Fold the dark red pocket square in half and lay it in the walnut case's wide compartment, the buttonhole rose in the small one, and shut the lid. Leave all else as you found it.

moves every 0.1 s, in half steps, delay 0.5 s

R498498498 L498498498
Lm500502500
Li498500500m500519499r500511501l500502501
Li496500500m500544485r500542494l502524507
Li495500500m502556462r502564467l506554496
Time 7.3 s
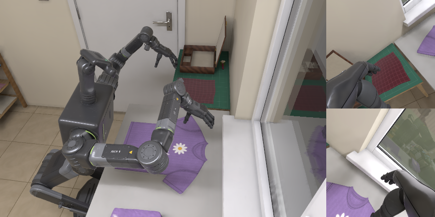C542 R532717474500600500600500490096t515488623i521606624m504606625r487607622l472604602e485688402 L495719595500600500400500510096t515512623i521394624m504394625r487393622l472396602e417722615

Lm502542456r503552448l507562468
Li498500500m502519468r502525456l504539454
Ll502512462
Lm500501494r500500495
Lm500500495r500499495l501499494
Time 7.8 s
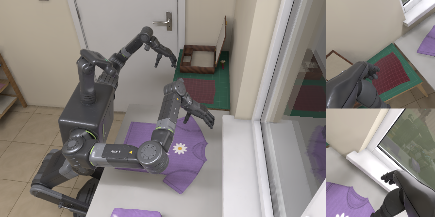C542 R532717474500600500600500490096t515488623i521606624m504606625r487607622l472604602e485688402 L495719595500600500400500510086t515512623i518395624m504427618r487421620l473410608e417722615

Rm500498500
Ri498500500m500481499r500489501l500498501 Ll500500499
Ri496500500m500456485r500458494l502476507
Ri495500500m502444462r502436467l506446496
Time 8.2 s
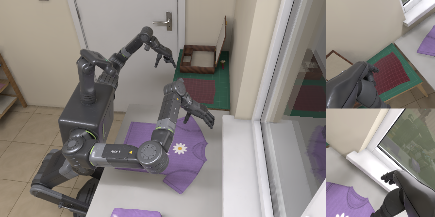C542 R532717474500600500600500490096t515488623i521606624m504606625r487607622l472604602e485688402 L495719595500600500400500510071t515512623i516395624m506457579r490461571l478461563e417722615

Rm502458456r503448447l507438468
Ri498500500m502481468r502475456l504461454
Rl502488462
Rm500499494l500500484
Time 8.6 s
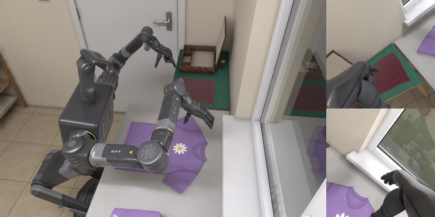C542 R532717474500600500600500490096t515488623i520606624m504595625r487600622l472603603e485688402 L495719595500600500400500510072t515512623i516395624m506457574r490460567l479461559e417722615

Rm500500495r500501495l501500495
R496492498 L496492498
R496478500500500498500e501506508 L496480500500500498500e506496499
R494462499l500501499e498504514 L494464499e508484497
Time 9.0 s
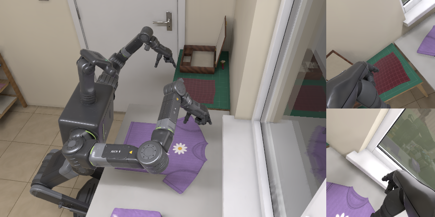C542 R532717474500600500600500490072t515488623i516604624m506544580r490539572l478538570e485688402 L495719595500600500400500510072t515512623i516395624m506457574r490460567l479461560e417722615

R494452499e494490517 L494450497e508468497
R494444497e490480517 L496444498e506456499
R496442498e490476519 L498440498e506450501
R500450498e490472515 L498448498e500452500
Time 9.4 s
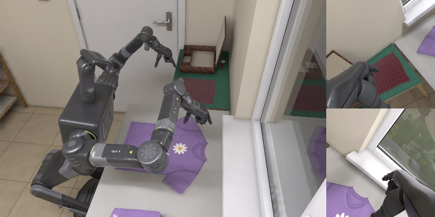C542 R532716473500600500600500490072t515488623i516605624m506544574r490540567l479538560e484688402 L495718595500600500400500510072t515512623i516395624m506457574r490460567l479461560e417722615

R500454500e490470515 L500452498e498454500
R500458498e490472513 L500456498e498460500
R498458498e491472511 L498456498e498460500
R498458498e492474513 L498456498e498460500
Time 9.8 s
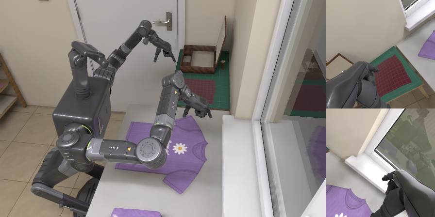C542 R531705474501600500600499490072t515488623i516605624m506543574r490540566l479539560e483686405 L495708595501600500400501510072t515512623i516395624m506457574r490460567l479461560e419716615

R498460498e492476513 L500458498e500462498
R500460498e492476515 L500458498e502462498
R500460498e494476515 L500458498e502464498
R500464498e494484517 L500462498e504468496
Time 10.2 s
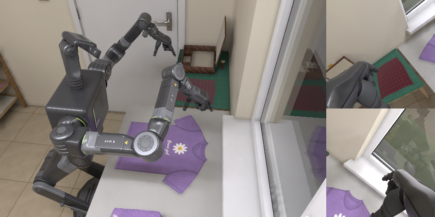C542 R532696474500600500600500490072t515488623i516605624m506543574r490540566l479539560e481680407 L495698595501600500400501510072t515512623i516395624m506457574r490460567l479461560e419706615

R500478498e494492515 L500474498e503480492
R500488498500500500500e496504516 L500486498500500500500e505494492
Re499510510 Le504504496
hold
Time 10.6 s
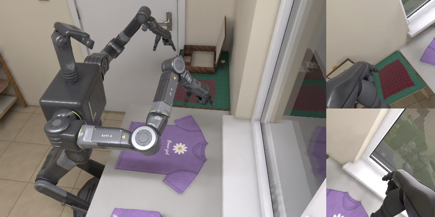C542 R532687474500600500600500490072t515488623i516605624m506543574r490540566l479539560e479674410 L495689595500600500400500510072t515512623i516395624m506457574r490460567l479461560e419697615

R498496498500500500500
hold
hold
R498498496
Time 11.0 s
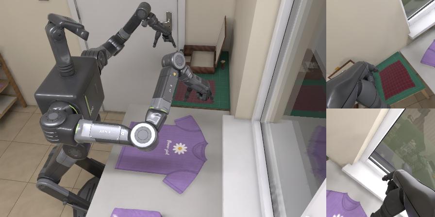C542 R532683474500600500600500490072t515488623i516605624m506543574r490540566l479539560e478673412 L495685595500600500400500510072t515512623i516395624m506457574r490460567l479461560e420692614

R500506486502502498500
R499518472504504498500e494530481
R497530455506506499500e489550471
R494540443506508497500e484560462
R492548427507512495500e475570451
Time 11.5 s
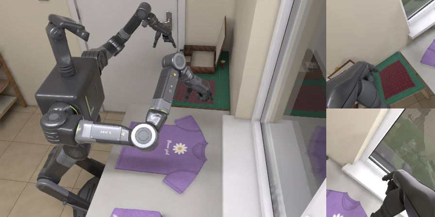C542 R532684474500600500600500490072t515488623i516605624m506543574r490540566l479539560e478674413 L495685595500600500400500510072t515512623i516395624m506457574r490460567l479461560e420693614

R488554414507516493500e464578444
R479560403505518491500e453584438
R468562394503522490500e441586435
R458562389501524488500e429584432
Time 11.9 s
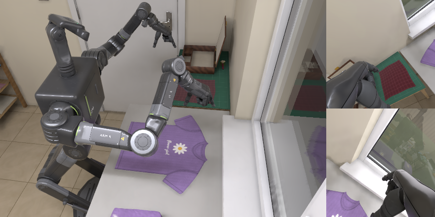C542 R532687469501600502599499488072t515488623i516605624m506543574r490540566l479539560e477679409 L495685595500600500400500510072t515512623i516395624m506457574r490460567l479461560e420692614

R447556383497524488500e419578431
R438548386495524487500e413568436
R432538390492524485500e406556439
R427528399490522485500e406542443
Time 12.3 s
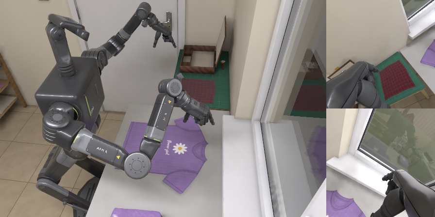C542 R530699452507600507597495477072t515488623i516605624m506543574r490540566l479539560e470696397 L495685595500600500400500510072t515512623i516395624m506457574r490460567l479461560e420692614

R425520411487520487500e409530448 L498498498
R430510426485516488500e419518455
R436502439485514488500e430508462
R445498452489510491500e441504469
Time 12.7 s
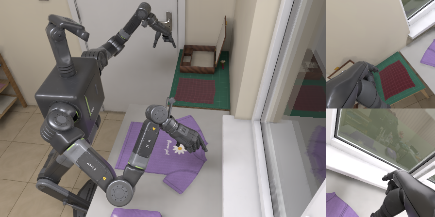C542 R520711428517598504591486461072t515488623i516605624m506543574r490540566l479539560e453712382 L495685595500600500400500510072t515512623i516395624m506457574r490460567l479461560e420693614

R458496465491508495500e458502477
R472496477492504497500e472498485
R485496486496502498500
hold
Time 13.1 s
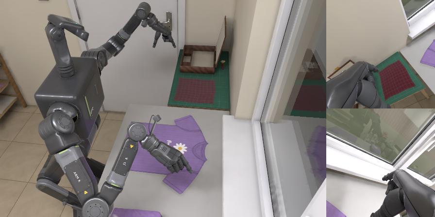C542 R505715409528596493582472450072t515488623i516605624m506543574r490540566l479539560e433719371 L495685595500600500400500510072t515512623i516395624m506457574r490460567l479461560e420693614

hold
R502500498
hold
hold
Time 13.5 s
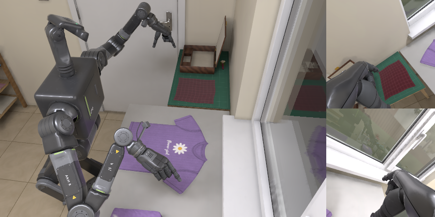C542 R496715401532593484577464448072t515488623i516605624m506543574r490540566l479539560e423720365 L495685595500600500400500510072t515512623i516395624m506457574r490460567l479461560e420693614

R502500496
hold
hold
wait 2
L502498496502500500500
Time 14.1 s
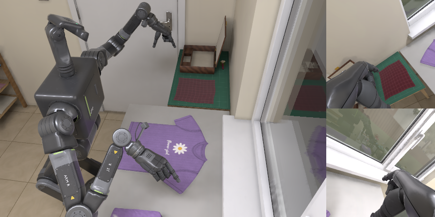C542 R495715400533593484577464448072t515488623i516605624m506543574r490540566l479539560e422719365 L495685595500600500400500510072t515512623i516395624m506457574r490460567l479461560e420693614

L507498495504502498500e506502499
L509498493506504497500e513506495
L513498491509506495500e515506496
L515498490513508495500e519508494
L517496488515508494500e523510493
L522492484517510492500e527510491
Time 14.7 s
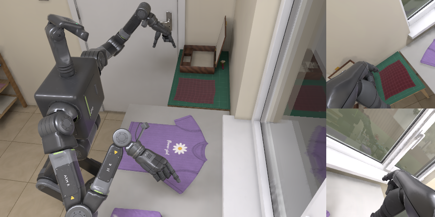C542 R495715400533593484577464448072t515488623i516605624m506543574r490540566l479539560e422719365 L495685595500600501400500510072t515512623i516395624m506457574r490460567l479461560e420692614

L526490481519512490500e531508489
L529486477521512488500e536508488
L534484470520512486500e542510485
L545490457515512488500e551512480
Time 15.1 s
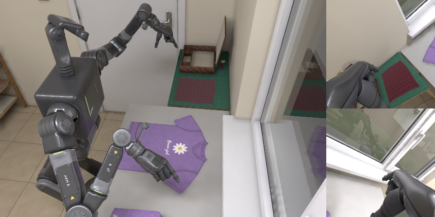C542 R495715400533593484577464448072t515488623i516605624m506543574r490540566l479539560e422719365 L498685594504600508401503515072t515512623i516395624m506457574r490460567l479461560e423694613

L557500440505510489500e560518470
L570512417495508489500e567524461
L576518396487508490500e572526454
L578518376483510492500e576522446
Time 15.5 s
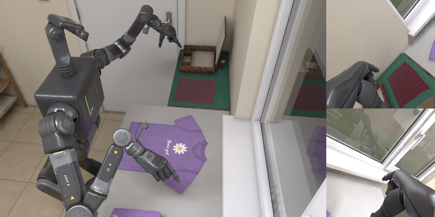C542 R495715400533593484577464448072t515488623i516605624m506543574r490540566l479539560e422719365 L504683591512597521403507524072t515512623i516395624m506457574r490460567l479461560e429695611

L574514359481510494500e579516438
L568510345479510494500e578510432
L560508328479512494500e577504426
R498500498 L547506316478514496500e573498424
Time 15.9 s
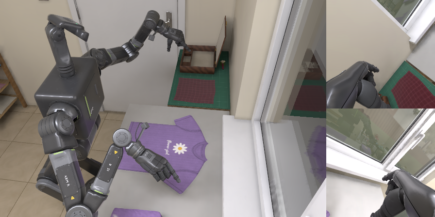C542 R495715400533593484577464448072t515488623i516605624m506543574r490540566l479539560e422719365 L517684577521595522406514530072t515512623i516395624m506457574r490460567l479461560e442699605

L533500313480514496500e569490421
L519496315483514494500e563484421
L504494321485514494500e557478422
L491494328487516494500e549474423
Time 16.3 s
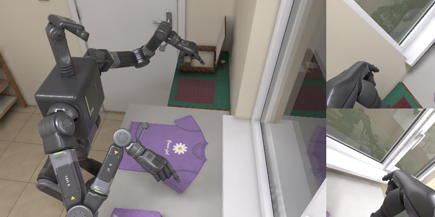C542 R495715400533593484577464448072t515488623i516605624m506543574r490540566l479539560e422719365 L532687546526596507409522535072t515512623i516394624m506457574r490460567l479461560e459702592

L482496339491514495500e542472426
L474498352491514495500e536472430
L469504368490512497500e527476437
L467506384492510497500e523474442
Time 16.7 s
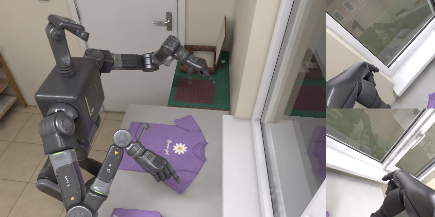C542 R495715400532593484577464448072t515488623i516605624m506543574r490540566l479539560e422719365 L539687506529595493414529541072t515512623i516394624m506457574r490460567l479461560e474699575

L467508400492510499500e518476448
L471508420494508499500e513484457
L475504439494506499500e508488465
L479504457496504500500e505490474
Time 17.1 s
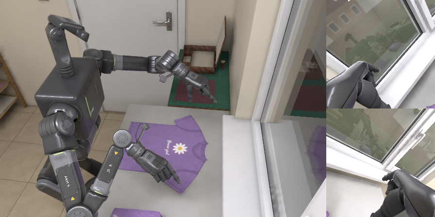C542 R495715399532593484577464448072t515488623i516605624m506543574r490540566l479539560e422719365 L535687473531594484419535548072t515512623i516394624m506457574r490460567l479461560e483693559

L485502476e502496484
L493500491498502500500e501498494
hold
hold
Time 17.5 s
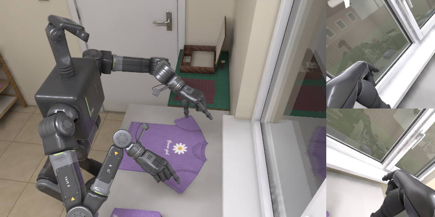C542 R495715399532593484577464448072t515488623i516605624m506543574r490540566l479539560e422720365 L529689452531593479423538551072t515512623i516394624m506457574r490460567l479461560e487688548

hold
hold
hold
hold
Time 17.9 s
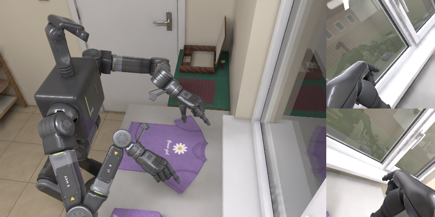C542 R495715399533593484577464448072t515488623i516605624m506543574r490540566l479539560e422719365 L527689447531592477424538552072t515512623i516394624m506457574r490460567l479461560e488686544

L495496506
hold
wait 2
B500501500
B502505502
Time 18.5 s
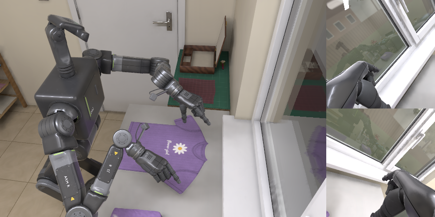C542 R495715399533593484577464448072t515488623i516605624m506543574r490540566l479539560e422719365 L527689447531592476424539552072t515512623i516394624m506457574r490460567l479461560e488686544

B504512506
L499498506500500500500 B507521510
B509529514
B511537517
B513543520
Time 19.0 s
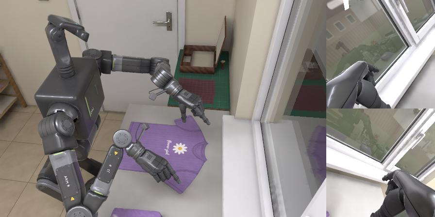C542 R495715399533593484577464448072t515488623i516605624m506543574r490540566l479539560e422719365 L527689447531592476424539552072t515512623i516394624m506457574r490460567l479461560e488686544

L500498504 B515549523
B516554526
B517559528
B519562530
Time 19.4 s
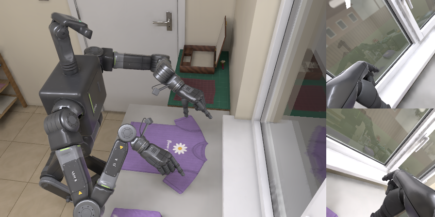C542 R501715410533593485579464450072t515488623i516605624m506543574r490540566l479539560e429720374 L530689458531592478422538550072t515512623i516394624m506457574r490460567l479461560e490686555

B520565531
B520568532
B520570533
B520568532
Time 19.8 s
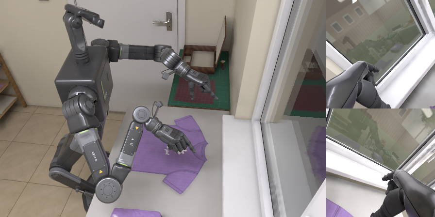C542 R513715437534593487582464455072t515488623i516605624m506543574r490540566l479539560e444719396 L540689488533592480419538545072t515512623i516394624m506457574r490460567l479461560e492686581

B520568532
B519566531
B519563530
B518560528
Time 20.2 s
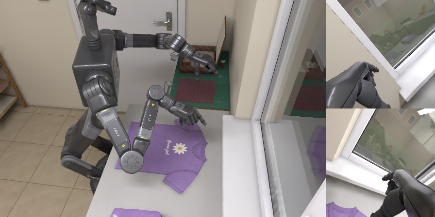C542 R528715475535593490586464463072t515488623i516605624m506543574r490540566l479539560e462719428 L549689528534592483415538537072t515512623i516394624m506457574r490460567l479461560e493686616

B516554525
B515549523
B513542520
B511535517
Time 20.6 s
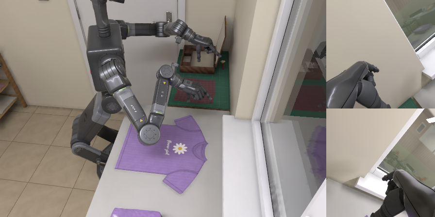C542 R538715516536593493589464471072t515488623i516605624m506543574r490540566l479539560e477719462 L555689571536592486412538529072t515512623i516394624m506457574r490460567l479461560e491686653

B509529514
B506521510
B504513506
B502506503
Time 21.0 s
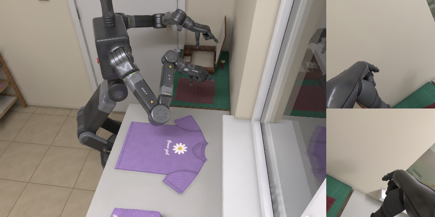C542 R544715551536593496591464478072t515488623i516605624m506543574r490540566l479539560e487719491 L556689607537592489410539522072t515512623i516394624m506457574r490460567l479461560e486686683

hold
hold
hold
hold
